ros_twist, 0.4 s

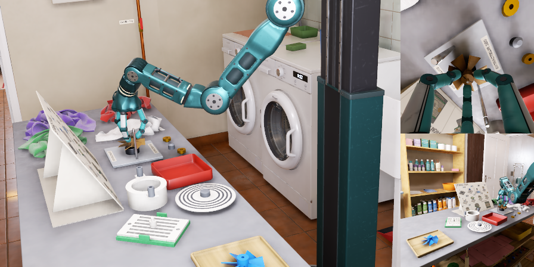R 548 -238 894, 0 0 -100, -61 80 0, 30, tips 0 -23 152, 20 12 152, -20 11 153. Base. Camera 625 1483 1514, -17 -92 -35, -98 20 -7

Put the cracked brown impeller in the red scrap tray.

twist: {linear: {x: 0.000, y: 0.000, z: -0.005}, angular: {x: 0.00, y: 0.00, z: 0.00}}
gripper: {position: 0.006}
thumb: {thumb_x: 0.000, thumb_y: 0.015, thumb_z: -0.009}
index: {index_x: -0.023, index_y: -0.014, index_z: -0.015}
middle: {middle_x: 0.022, middle_y: -0.013, middle_z: -0.016}
cmd_vel: {linear: {x: 0.000, y: 0.000}, angular: {z: 0.000}}
